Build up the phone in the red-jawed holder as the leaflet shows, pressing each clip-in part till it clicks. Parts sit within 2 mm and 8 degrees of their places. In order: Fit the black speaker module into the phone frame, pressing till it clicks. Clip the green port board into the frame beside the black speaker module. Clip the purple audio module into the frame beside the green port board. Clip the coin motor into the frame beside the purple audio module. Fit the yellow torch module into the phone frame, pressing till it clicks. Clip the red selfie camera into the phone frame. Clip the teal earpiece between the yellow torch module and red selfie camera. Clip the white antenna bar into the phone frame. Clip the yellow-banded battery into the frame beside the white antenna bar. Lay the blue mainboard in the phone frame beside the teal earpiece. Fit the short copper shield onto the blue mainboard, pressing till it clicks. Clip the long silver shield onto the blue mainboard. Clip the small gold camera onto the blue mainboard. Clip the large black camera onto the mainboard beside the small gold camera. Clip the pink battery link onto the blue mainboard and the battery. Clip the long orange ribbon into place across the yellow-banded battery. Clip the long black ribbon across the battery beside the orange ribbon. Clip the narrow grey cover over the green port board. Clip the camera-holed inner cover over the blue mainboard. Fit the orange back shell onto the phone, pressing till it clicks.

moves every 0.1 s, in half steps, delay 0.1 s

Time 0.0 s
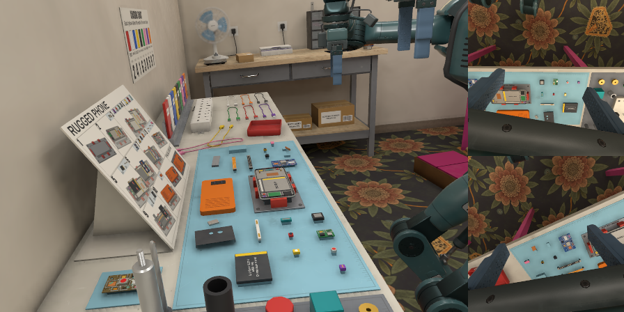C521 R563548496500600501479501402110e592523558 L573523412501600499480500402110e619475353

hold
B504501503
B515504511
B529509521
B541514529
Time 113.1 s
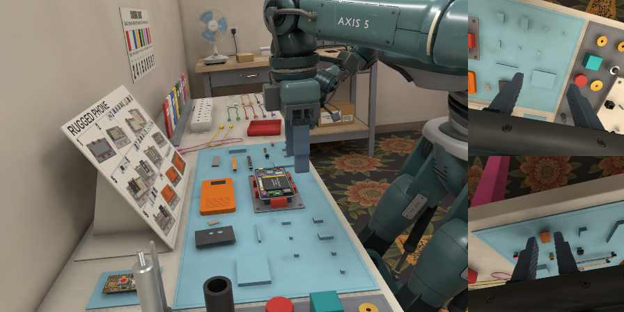C521 R534599523449586497505499400023e612545580 L519556383500600500501500400062e570513330

hold
hold
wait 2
R502502501e511510493
Re513510492
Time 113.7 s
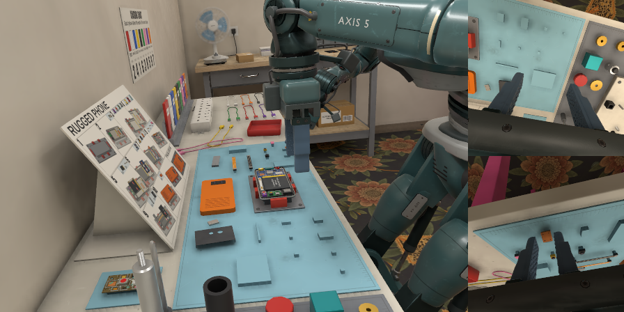C521 R534599523448586497504500400023e613546579 L518556383500600500501500400062e570513330

hold
hold
hold
R494502494499498502500e543556453
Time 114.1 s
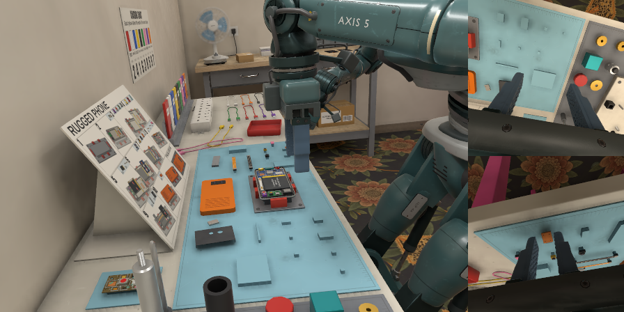C521 R534600523448586497504500400023e614546579 L518556383500600500501500400062e570513330

R492508497e581598407
R501510504e563568424
R503504505502500501488e525522470
R499502502e507506492
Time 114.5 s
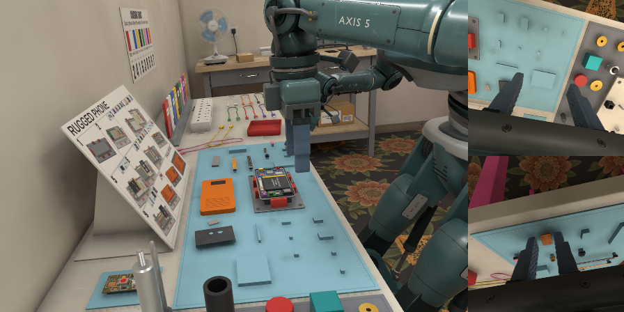C521 R534601522448585497506500400018e625559565 L519556383500600500501500400062e570513330

R498502499499500502500e504506493
Re504504495
hold
hold
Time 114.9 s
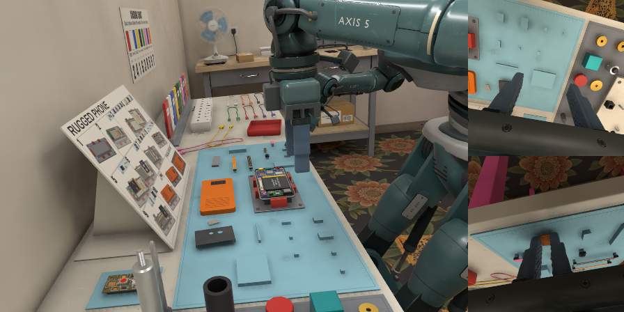C521 R533601522447585496506499400014e626560564 L518556383500600500501500400062e570513330

R496490499501500498500
R493476496500500494500
R484456484499500483500e423508517
R477442474501502473500e373514515
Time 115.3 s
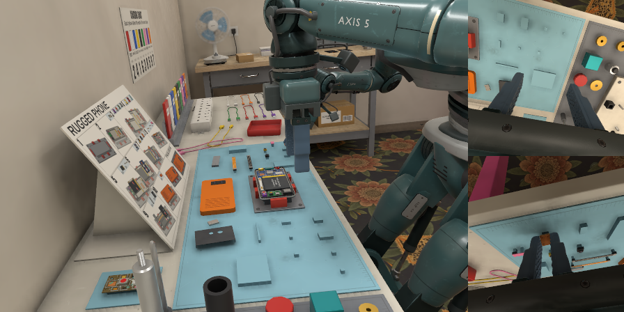C521 R532596521452588496506499400014e618561566 L519556383500600500501500400062e570513330

R475454456501502466500e354534481
R473474434501502465500e352540449
R470488419501502465500e349522442
R469496414501500465500e354498445
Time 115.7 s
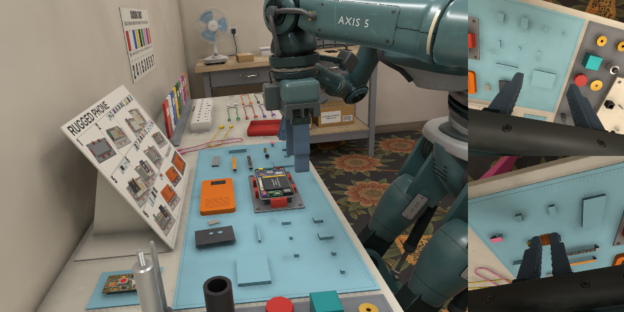C521 R526589510472596498504499400014e594567562 L518556383500600500501499400062e570513330

R470500412502500463500e365484443
R471498410501502465500e377472438
R466496405499502477500e395464442
R461496401499500489500e409460445
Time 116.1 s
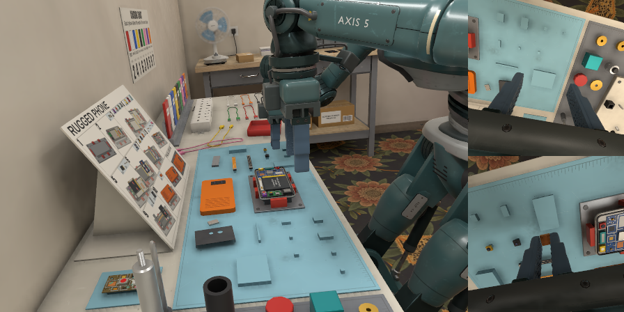C521 R520589491498600500503500400014e564564549 L518556383500600499501499400062e570513330

R459498400e418456443
R457500400e426452442
R466508419e446460453
R476520446e470474469
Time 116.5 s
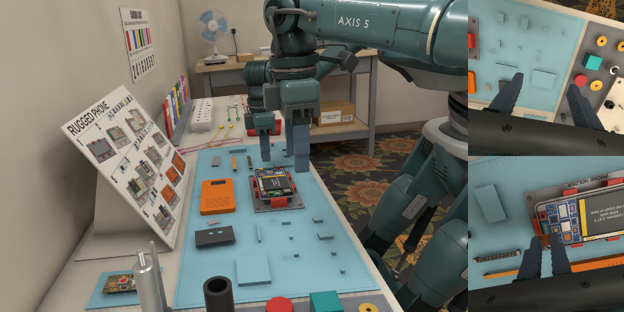C521 R511590468501600501503501400014e543552533 L518556383500600500501500400062e570513330

R487518470e488488485
hold
hold
hold
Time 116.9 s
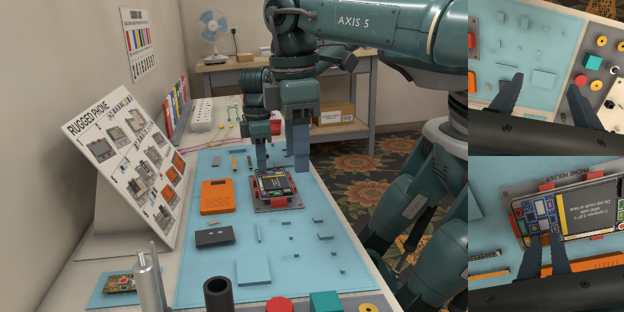C521 R509592465501600500503500400014e541551531 L518556383500600500501500400062e570513330

R498506499
R497512497
R497512497
R498510499
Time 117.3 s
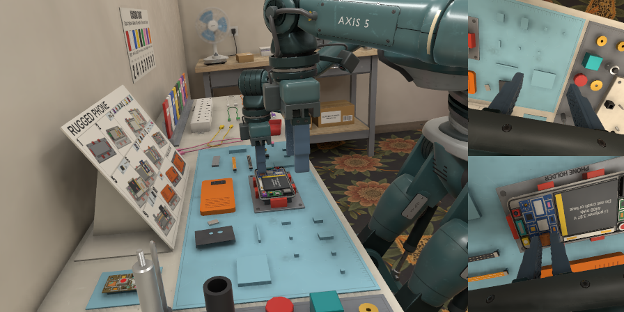C521 R508594464501600500503500400014e541551531 L518556383500600500501500400062e570513330

R500508500
R500506500500500500504
hold
hold
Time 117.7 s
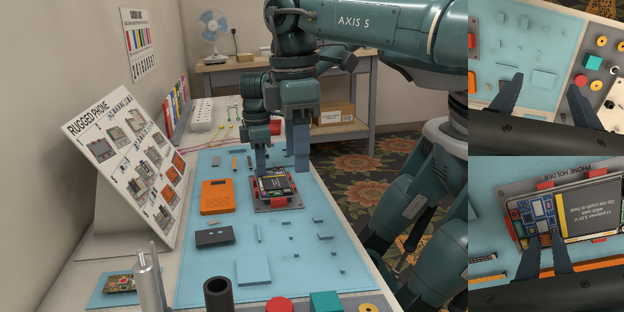C521 R508595464501600500503500400018e541551531 L518556383500600500501500400062e570513330

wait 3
R500494500
R500490500500500500490
R500492500
hold
